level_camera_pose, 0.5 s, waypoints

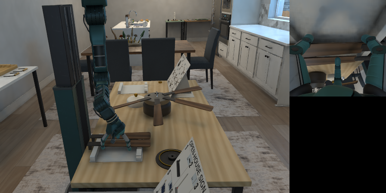R -167 675 1069, -5 94 35, -84 -23 50, 109, tips 0 -78 152, 66 38 152, -29 17 153. Base. Camera 723, -1 37 93, 100 3 0
R458669517495594535416477550109t500500500i500500500m500500500 B500500500

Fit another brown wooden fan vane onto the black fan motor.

R458671519496594535416478550107t500501500i501500500m504497501
